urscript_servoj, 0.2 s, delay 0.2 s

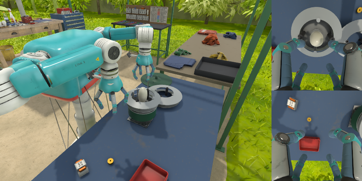R joints 84 75 -61 116 105 -98 26, 401 -287 312, 1 -1 -100, 83 56 0, 69, tips 0 -41 123, 41 0 123, 0 41 123, -41 0 123. L joints 98 26 -67 83 -82 98 -154, 443 7 299, 0 1 -100, -62 78 1, 67, tips 0 40 123, 40 0 123, 0 -40 123, -41 0 123. Torso joints 441. Base. Camera 629 -704 679, -26 80 -54, 95 31 1
servoj([1.4736, 1.3169, -1.0675, 2.0186, 1.8378, -1.7026, 0.4583]) # right
rq_move(115) # right
set_thumb([0.000, -0.041, 0.123]) # right
set_index([0.041, 0.000, 0.123]) # right
set_middle([0.000, 0.041, 0.123]) # right
set_ring([-0.041, 0.000, 0.123]) # right
servoj([1.7074, 0.4466, -1.1628, 1.4433, -1.4364, 1.7179, -2.6808]) # left
rq_move(119) # left
set_thumb([0.000, 0.040, 0.123]) # left
set_index([0.040, 0.000, 0.123]) # left
set_middle([0.000, -0.040, 0.123]) # left
set_ring([-0.041, 0.000, 0.123]) # left
set_torso([0.441])
set_base([0.000, 0.000, 0.0000])

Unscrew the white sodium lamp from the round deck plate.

rq_move(114) # right
set_ring([-0.042, 0.000, 0.123]) # right
servoj([1.6441, 0.4412, -1.1916, 1.4782, -1.4885, 1.6643, -2.7969]) # left
rq_move(118) # left
set_thumb([0.000, 0.041, 0.123]) # left
set_index([0.041, 0.000, 0.123]) # left
set_middle([0.000, -0.041, 0.123]) # left
set_ring([-0.040, 0.000, 0.123]) # left
